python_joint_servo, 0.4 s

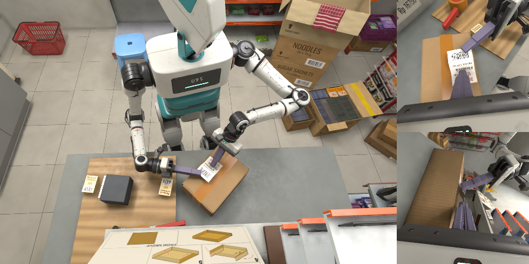R joints -7 11 5 112 92 -67 -162, 438 -77 128, 43 90 -5, 2 4 100, 0. L joints 71 36 -79 123 64 -71 27, 414 1 122, 27 -43 -86, -86 -52 0, 0. Torso joints 361. Base. Camera 733 -180 1124, -44 14 -89, 29 96 1
right.servo_j([-0.123, 0.190, 0.091, 1.946, 1.609, -1.170, -2.836])
right.gripper.move(0.000)
left.servo_j([1.245, 0.630, -1.372, 2.152, 1.110, -1.236, 0.476])
left.gripper.move(0.000)
torso.move(0.361)
base.move(0.000, 0.000, 0.000)

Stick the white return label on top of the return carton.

right.servo_j([-0.120, 0.192, 0.089, 1.948, 1.605, -1.169, -2.822])
right.gripper.move(0.014)
left.servo_j([1.243, 0.629, -1.376, 2.148, 1.113, -1.240, 0.474])
